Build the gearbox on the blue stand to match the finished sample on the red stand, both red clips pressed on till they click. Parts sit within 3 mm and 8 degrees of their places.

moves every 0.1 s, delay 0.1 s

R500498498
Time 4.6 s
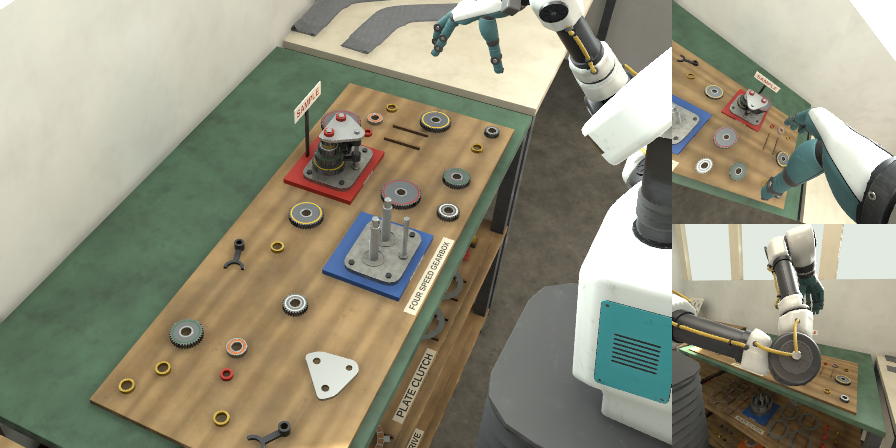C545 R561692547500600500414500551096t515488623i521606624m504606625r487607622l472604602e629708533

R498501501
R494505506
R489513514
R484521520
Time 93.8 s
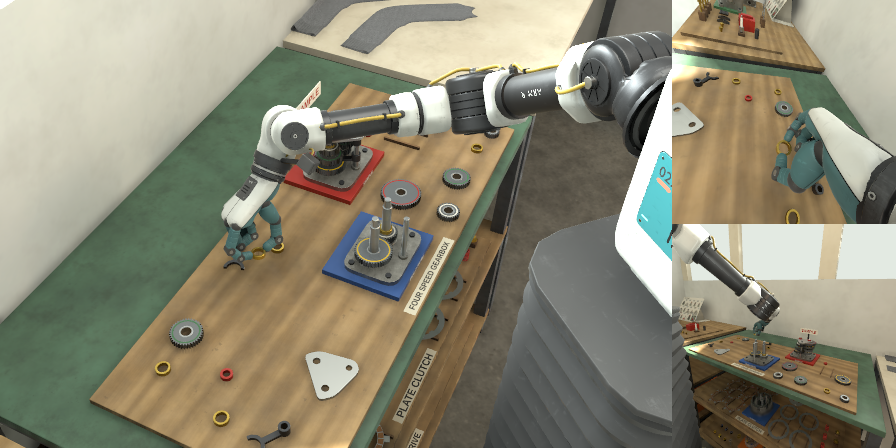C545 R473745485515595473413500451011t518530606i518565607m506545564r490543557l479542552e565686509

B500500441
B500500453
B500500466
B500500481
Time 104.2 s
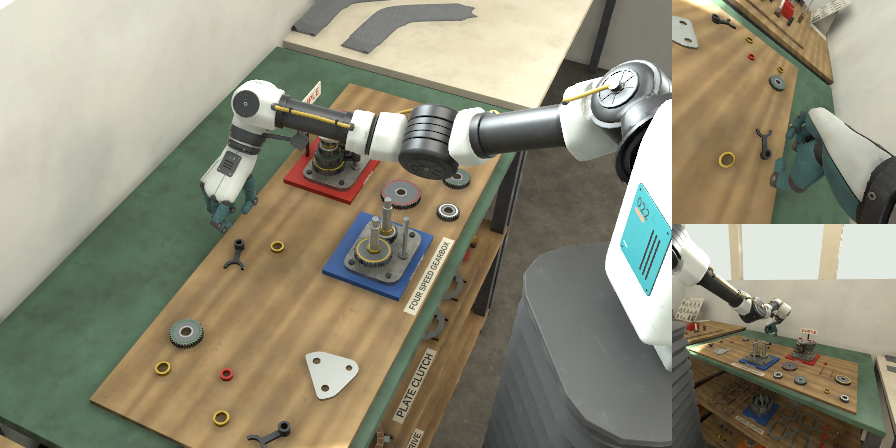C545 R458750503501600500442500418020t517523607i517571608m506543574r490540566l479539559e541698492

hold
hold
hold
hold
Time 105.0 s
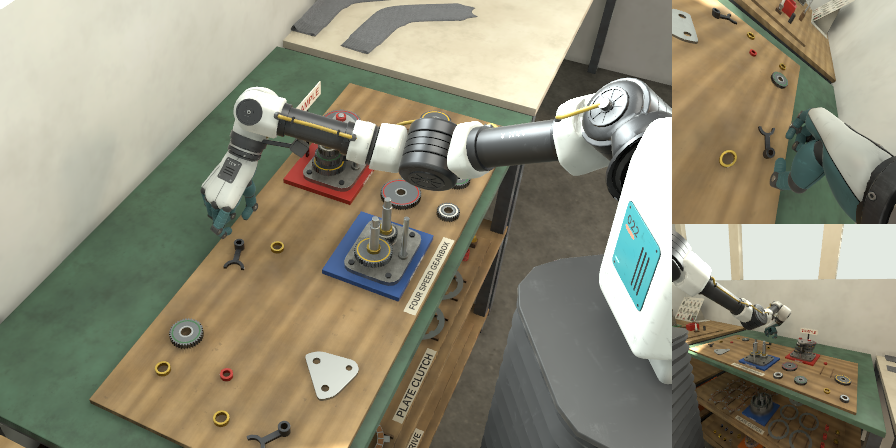C545 R457752503500600500442500418020t517523607i517572609m506543574r490540566l479539559e542702493

Rt502480517i501523517m498516537
Rt499471514i503526512m499547546
Rt499475506i507518504m501558532
Rt497486499m502540512
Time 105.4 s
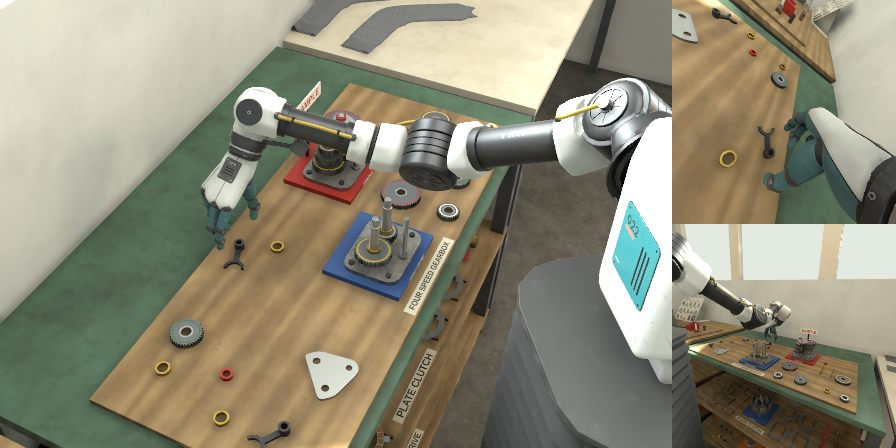C545 R457752503500600500442500418084t517494625i520601625m505585625r490540566l479539559e542702493

Rt498494498i504505499m501522500
hold
Rm500505500
hold
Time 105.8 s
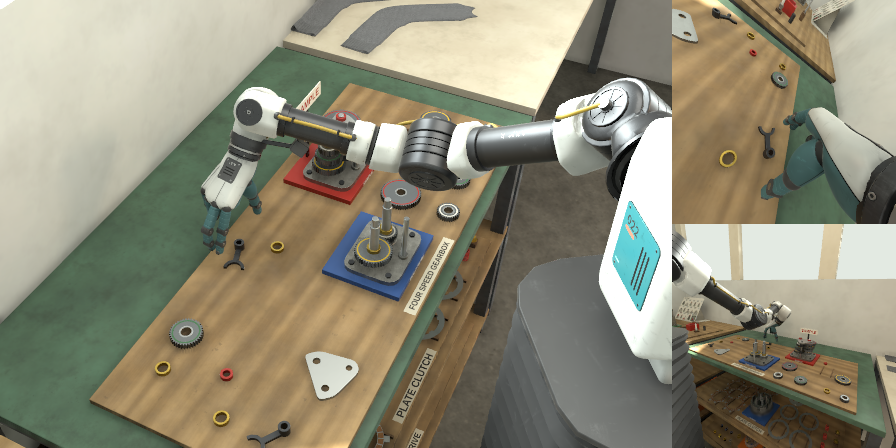C545 R457752503500600500442500418096t515488623i524606624m506607625r490540566l479539559e542702493

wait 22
R502499498500501500500t500510502i500492501m500494500
R502501498500502501500t500518502i500485501m500488500
R502502498500503501500t500516501i500486501m500488500
R502503498500503501500t500511500i500489500m500488500
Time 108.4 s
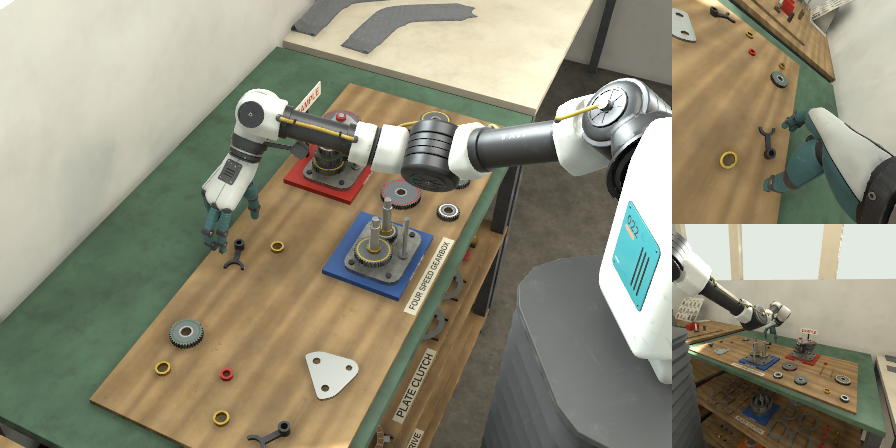C545 R458753502500600500440500420076t515503625i524592626m506596625r490540566l479539559e543703493

R502508498500502500500t500511500i500489500m500488500
R502513498t500514500i500489500m500488500
R501513499t500513500i500489500m500488500
R501509499t500509500i500489500m500488500
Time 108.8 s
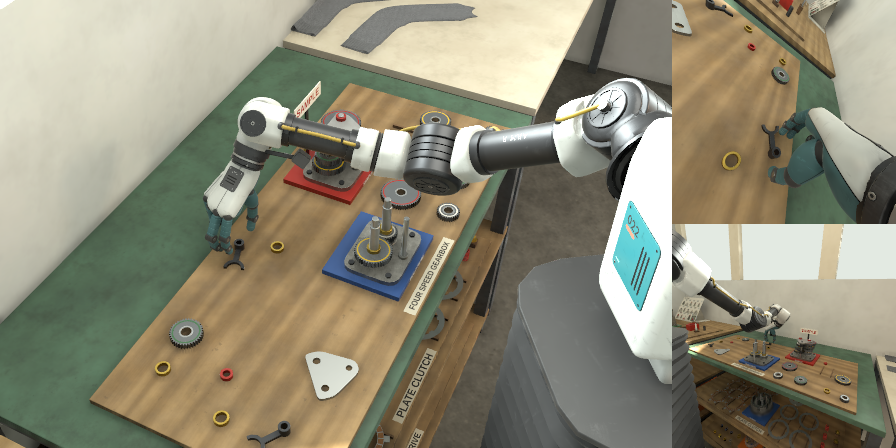C545 R458758502500600500439500421047t515518625i524578626m506581625r490540566l479539559e543704492

R501505499t500502500i500494500m500493500
R502502498t500502500i500496500m500495500
Rt500502499i500498499m500499499
R502499499t501508498i500495499m500496499r500500498l500500499
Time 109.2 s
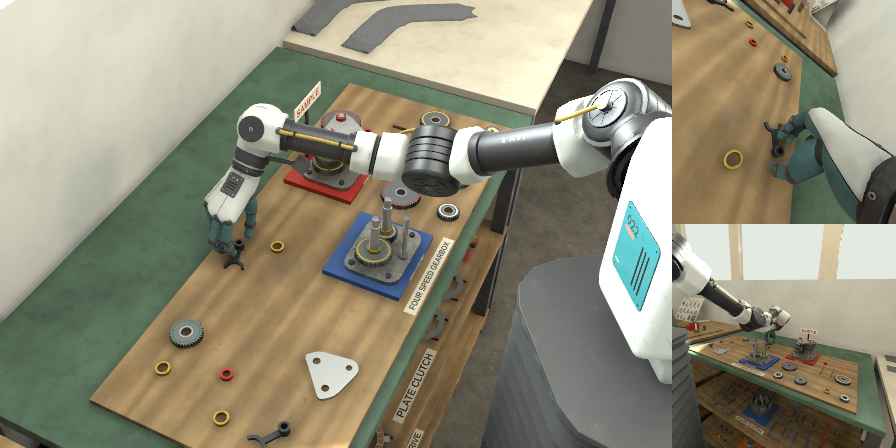C545 R458760502500600500439500421035t515522624i524571625m506573625r490540566l479539559e543704491

Rt501513497i499493498m500494498r500500497l500500497
Rt501513497i499493499m500494499r500500497l501500497
Rt499494501i500504501m500501501r500500502l500500502
Rt499489503r500500502l500500502
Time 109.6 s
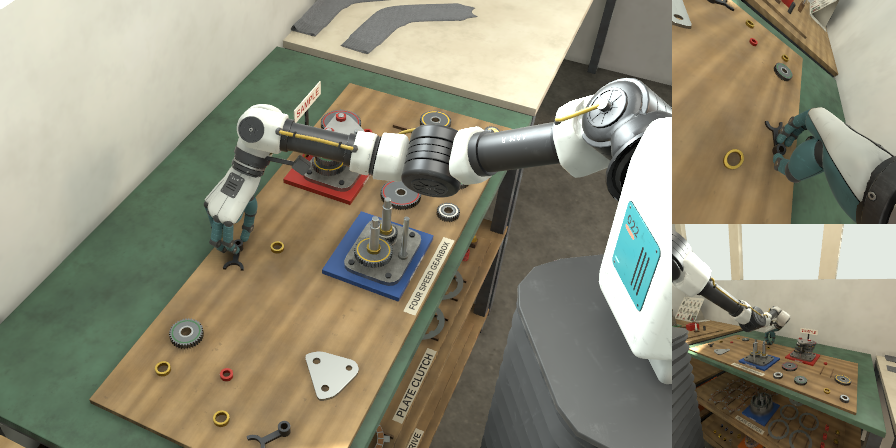C545 R458760502500600500439500421019t516533622i523565624m506568624r490540564l479539557e543704491

Rt499489502i501507501r500500502
R501498499t500496501l500500501
Ri501503501
R501498499
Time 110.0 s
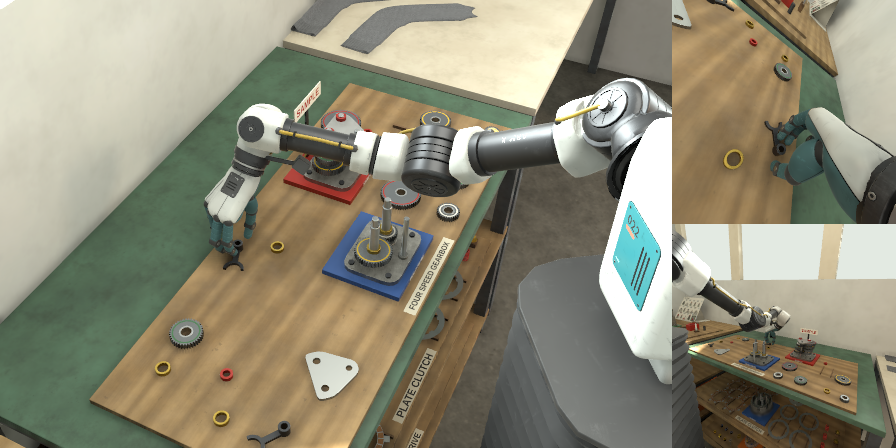C545 R457760502500600500439500421034t515522625i524571626m506571625r490540566l478539560e542704491

hold
R502498499
hold
Rt500506500i500494500m500495500
Ri500493500
Rt500506500i499492499m500495500
Rt500505500i499492499m500495500
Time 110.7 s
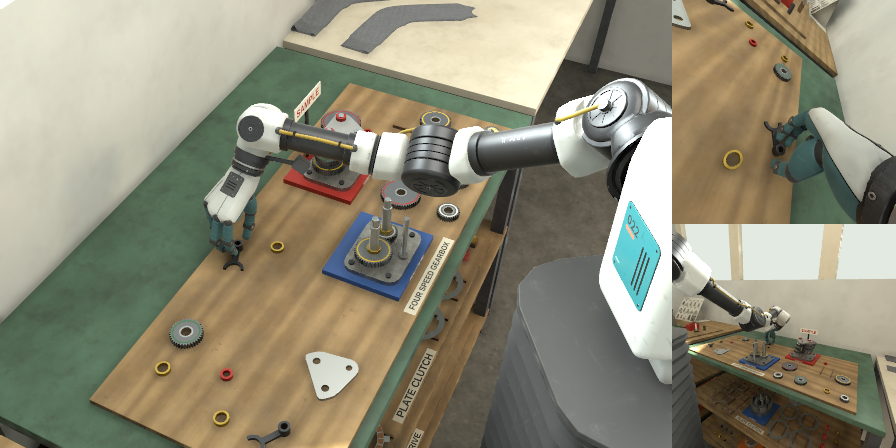C545 R458760502500600500439500421024t515527625i524566626m506566625r490540566l478539560e543704491

Rt500505500i500493500m500495500
Rt500505500i501500500m500495500
Rt500505500i500501500m500495500
Rt500501500i499499500m500499500
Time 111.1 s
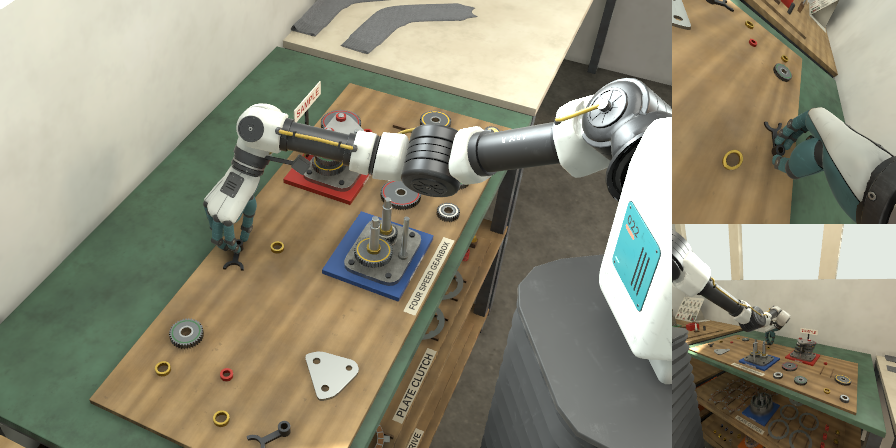C545 R458760502500600500439500421014t515532625i524562626m506561626r490540566l478539560e543704491

Rt500505498i499494499m500498499l501500499
Rt501509497i499491498m500496498r500500497l501500497
Rt501510497m500495498
Ri499494498r500500497l501500497
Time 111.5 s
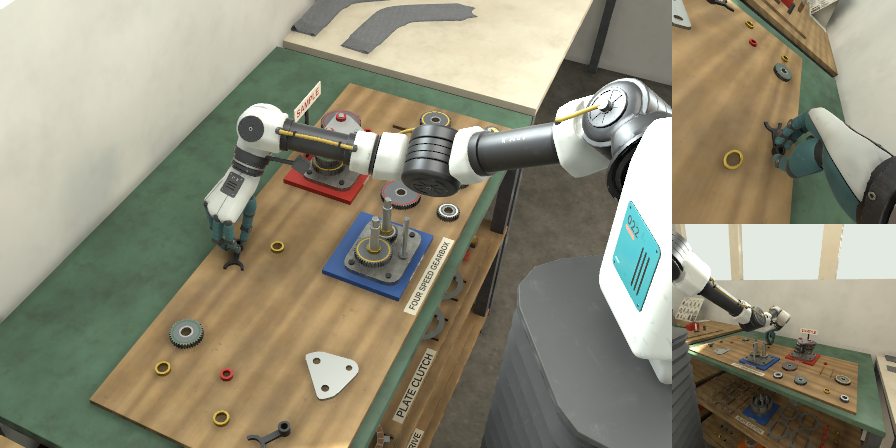C545 R458760502500600500439500421012t515533624i524560626m506560625r490540564l479539558e543704491

Rm500496498r500500497l501500498
Rl500500498
Rr500500497l500500498
hold
Rt501511497i499494498r500501497l500501498
Rm500496498l500501498
